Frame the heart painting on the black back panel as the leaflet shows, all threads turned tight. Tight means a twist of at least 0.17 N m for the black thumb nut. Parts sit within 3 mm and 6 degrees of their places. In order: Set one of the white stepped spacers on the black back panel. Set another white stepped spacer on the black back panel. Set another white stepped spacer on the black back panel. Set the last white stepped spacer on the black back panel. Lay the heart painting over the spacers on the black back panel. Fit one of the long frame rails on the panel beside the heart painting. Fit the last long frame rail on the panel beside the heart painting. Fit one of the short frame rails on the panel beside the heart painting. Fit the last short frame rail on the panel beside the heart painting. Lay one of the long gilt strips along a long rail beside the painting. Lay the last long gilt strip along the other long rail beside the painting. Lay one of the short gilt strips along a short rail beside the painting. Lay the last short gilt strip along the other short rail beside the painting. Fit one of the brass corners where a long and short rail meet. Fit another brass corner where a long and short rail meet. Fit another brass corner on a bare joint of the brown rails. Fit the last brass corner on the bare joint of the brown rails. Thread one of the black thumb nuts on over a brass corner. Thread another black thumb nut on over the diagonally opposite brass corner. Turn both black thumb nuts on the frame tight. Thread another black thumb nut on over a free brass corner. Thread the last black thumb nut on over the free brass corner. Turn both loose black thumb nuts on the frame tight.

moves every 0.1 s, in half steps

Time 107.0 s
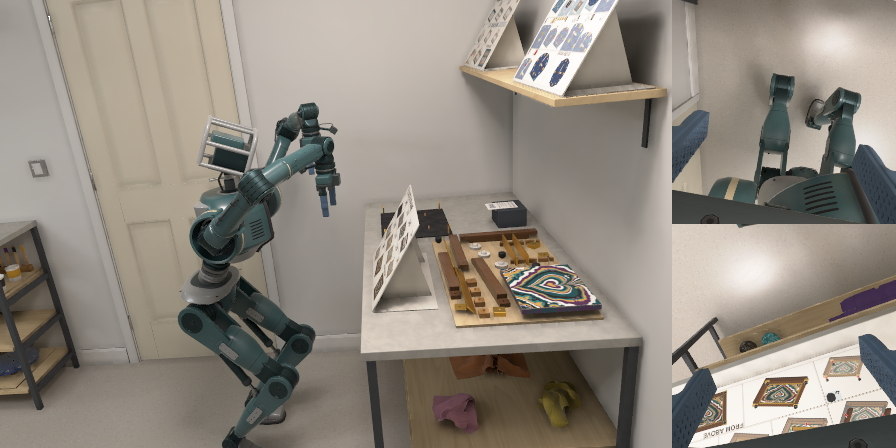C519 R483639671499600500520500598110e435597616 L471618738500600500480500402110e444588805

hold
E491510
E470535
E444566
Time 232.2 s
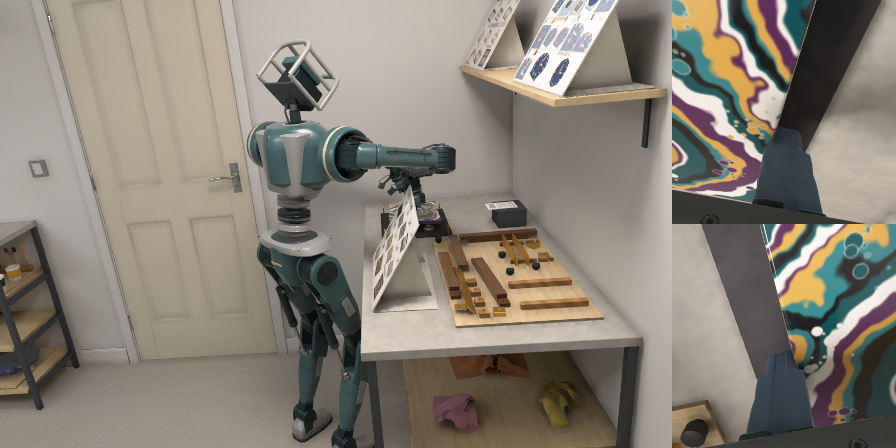C519 R564685742503600499508501600000e579605674 L570684805539592497508500600000e477609809

hold
hold
R502498501500500497500 L500500500
R502500501498498496500 L500502500500500497500
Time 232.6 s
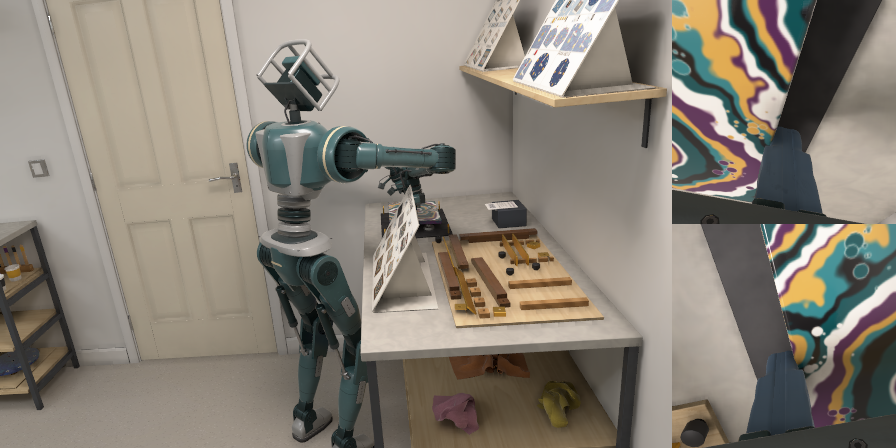C519 R564685742504600499508501600000e579605674 L570684805539592497508500600000e477609809

R502502501498498496500 L498504499497500495500
R502502501498498496500 L498506499497498495500
R502506501498500496500 L500510497498498496500
R502512501498500496500 L500514497
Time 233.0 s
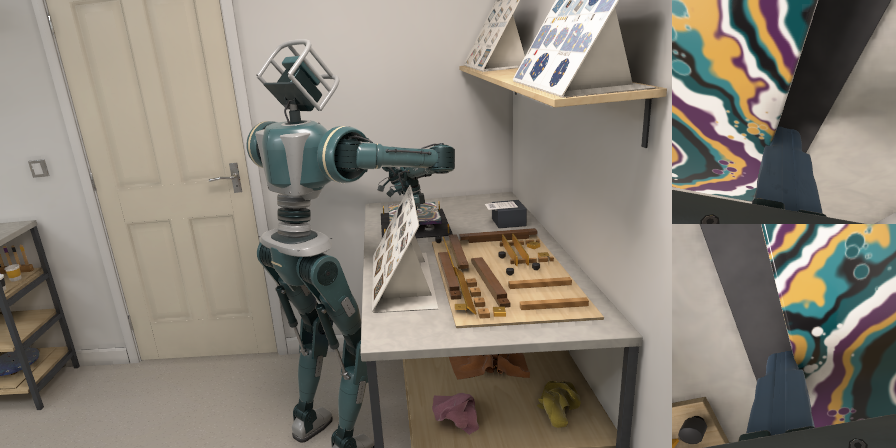C519 R564686742507600497507502600000e579605676 L570686805542591496507501600000e475611810

R502516501 L500516497498500499500
R500514500 L500516497
R500510497 L500510500
R498506496 L500504503
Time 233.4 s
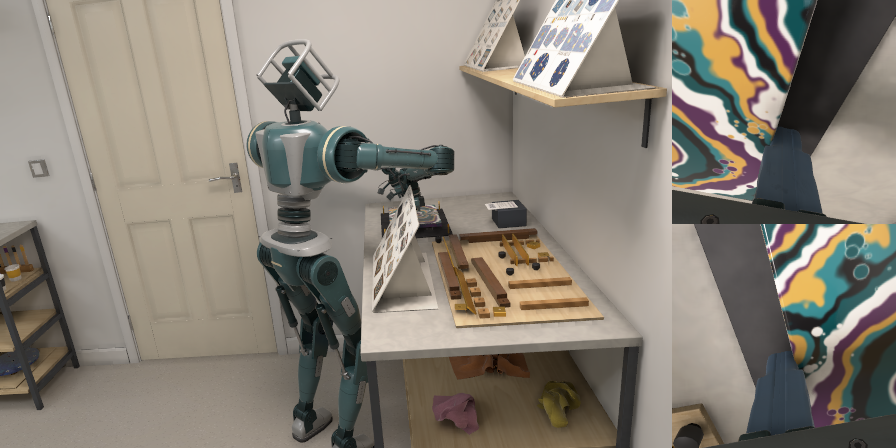C519 R564689742508600497507503600000e579607677 L570688805543590496507501600000e476613809

R500504494 L500502506
L499504504
R501504496 L499506504
R500506497 L500506503
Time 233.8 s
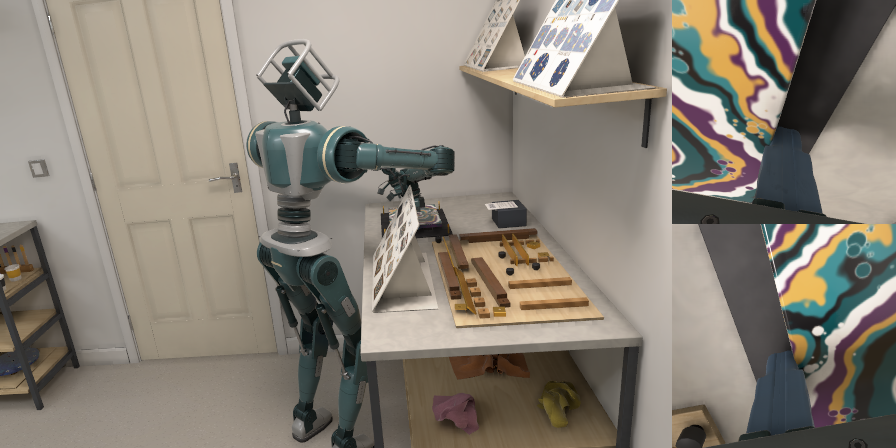C519 R564689741508600497507503600000e579607676 L570689806543590496507501600000e476613809

R500506497 L500506503
R500504497
R498504499 L500504500
R500504500 L502504501
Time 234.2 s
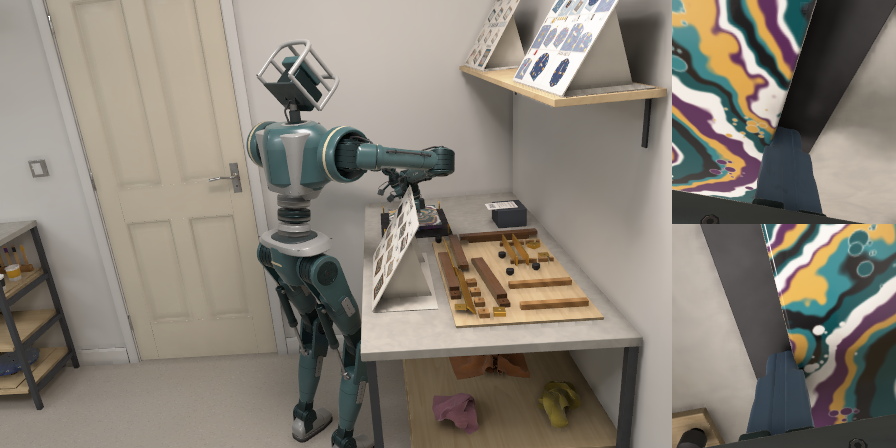C519 R564691740508600497507503600000e579607675 L570690806543590496507501600000e476614808

R501504498 L500504503
R500502497 L500502503
hold
hold
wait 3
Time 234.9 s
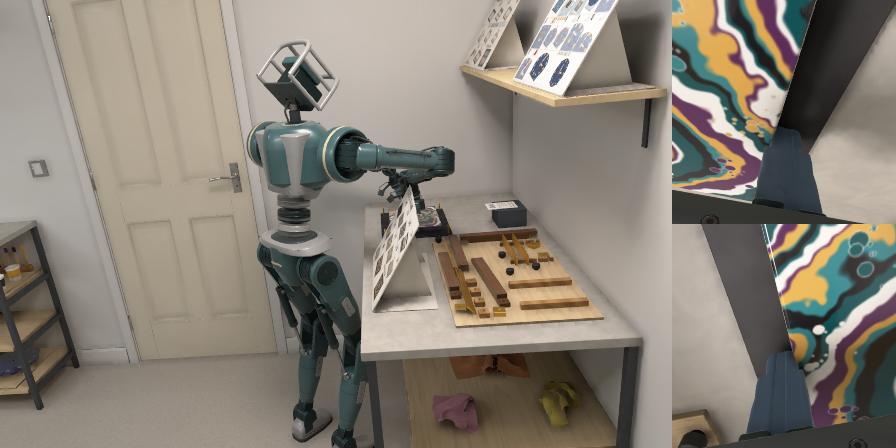C519 R564691740508600497507503600000e579608675 L570691807543590496507501600000e476614808

R500502500
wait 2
L500500500
hold
R498500499
R498500496 L500500503
R501500493 L500500506
R501498493 L501498508
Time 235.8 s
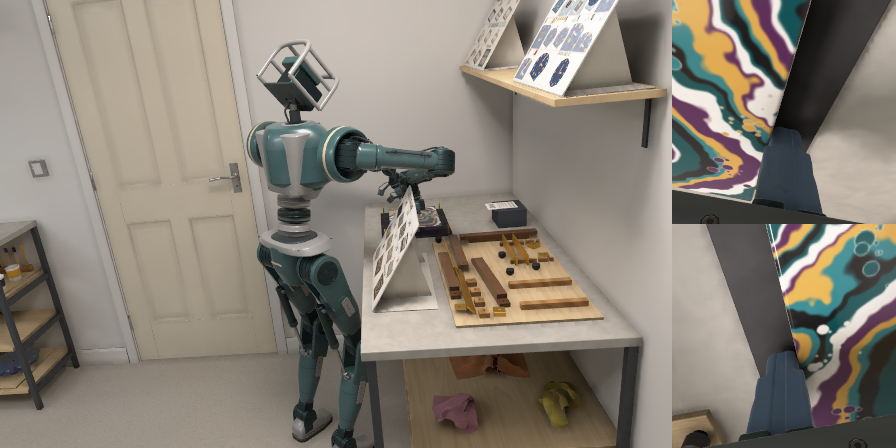C519 R564691739508600497507503600000e579608675 L570691808543590496507502600000e476614808

R500496494 L502496507
R498488496 L500488506
R500480497 L500478503
R501472498 L499472502
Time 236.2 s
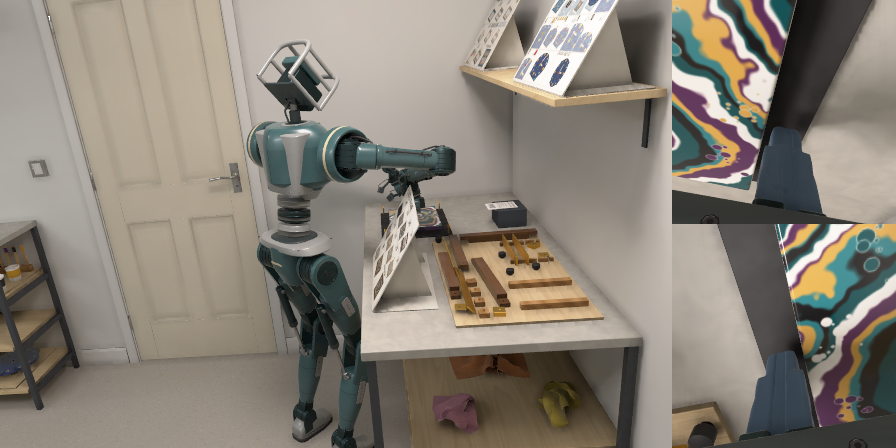C519 R564688738508600497507503600000e579607673 L571687809543590496507501600000e476613809

R500470500 L500472500
R500480500 L500482500
L500492500
hold
hold
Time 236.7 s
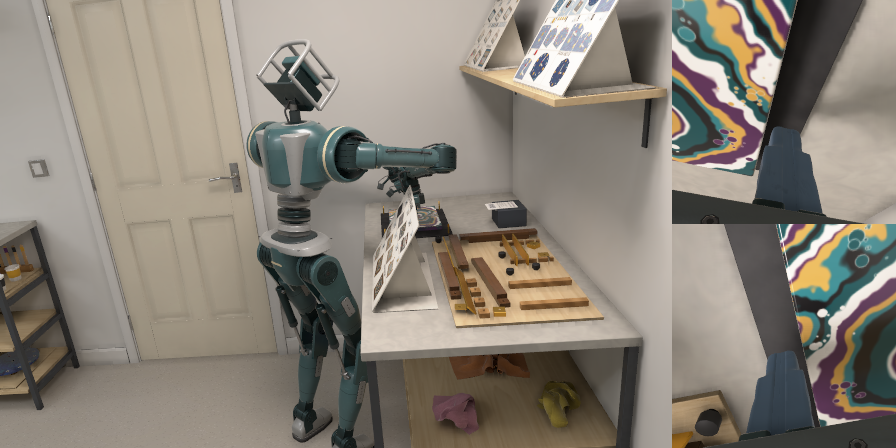C519 R564685738508600497507502600000e580605672 L570684809543590496507501600000e475611810

R509474502 L480484499500502506500
R519444506 L456468496501506514500
R539414510 L416468493503512524500
R555396513 L379482490505518536500e452454540
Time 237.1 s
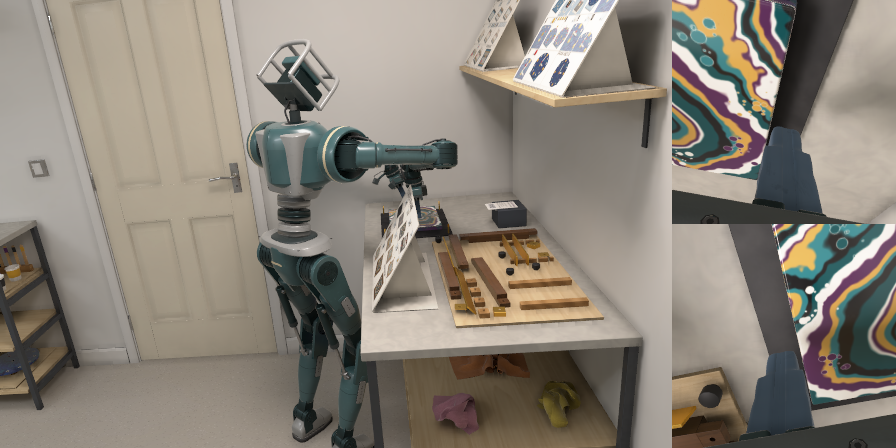C519 R568674739508600497507502600000e580600671 L561679808534594495511501599000e470606815

R568388517 L360492490507520543500e450456536
R571394517 L363498489507518543500e458464527
R558416513 L389502490505514534500
R539442510 L423500494503510524500
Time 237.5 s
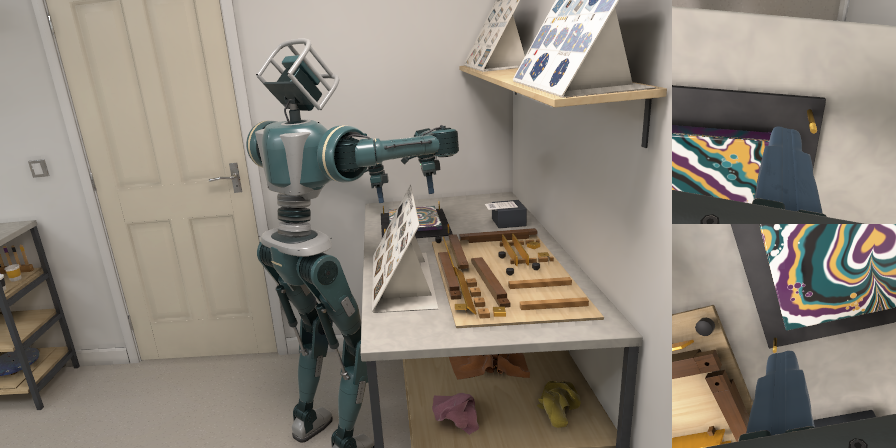C519 R582653742508600497507502600000e581590670 L534678806507600498523500597000e460598821

R519472506 L460502497501506514500
L486500501
hold
R500500500
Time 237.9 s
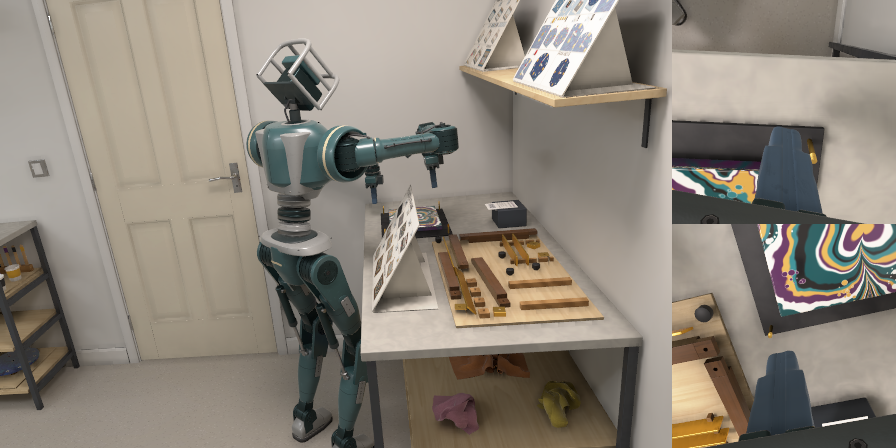C519 R584649743508600497507502600000e581588670 L529678806501600499526501597000e459597822

L501500498
B499499494
B498496483
B497493470
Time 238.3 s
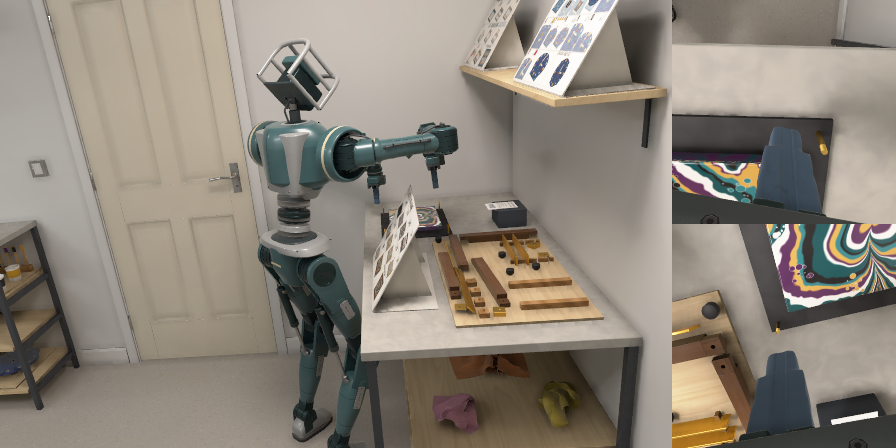C519 R586649738508600497510503599000e580588667 L533678803501600499529501596000e462597821

B496490458
B494488447
B493487439
B492486432
